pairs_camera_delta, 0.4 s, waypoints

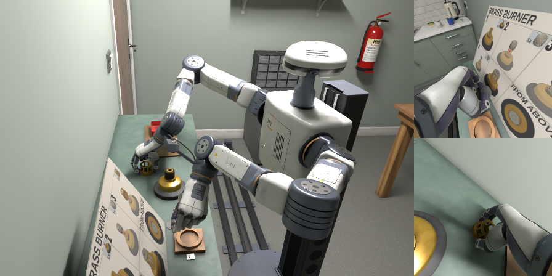R -239 126 1300, -4 87 49, -99 3 -13, 44, tips 15 17 124, 24 75 125, 5 77 126, -10 43 56, -22 42 51. L -90 232 876, -48 77 41, -4 -49 87, 3, tips 18 -33 106, 18 -58 108, 6 -45 63, -10 -43 56, -22 -42 51. Base. Camera 772, 5 -87 -49

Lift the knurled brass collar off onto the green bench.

R: position x=+1 y=-24 z=-13 rotation rx=+0.0 ry=+0.1 rz=+0.1 grip=+23 thumb thumb_x=+0 thumb_y=-12 thumb_z=+0 index index_x=-1 index_y=+12 index_z=+0 middle middle_x=+0 middle_y=+12 middle_z=+0 ring ring_x=+0 ring_y=-1 ring_z=+3 little little_x=+1 little_y=-2 little_z=+3 | L: position x=+0 y=+0 z=+0 grip=-3 thumb thumb_x=+0 thumb_y=-3 thumb_z=-1 index index_x=+1 index_y=+5 index_z=-3 middle middle_x=+0 middle_y=+1 middle_z=+1 ring ring_x=+0 ring_y=+0 ring_z=+0 little little_x=+1 little_y=+1 little_z=+1 | base forward=+0 left=+0 turn_left=+0.0
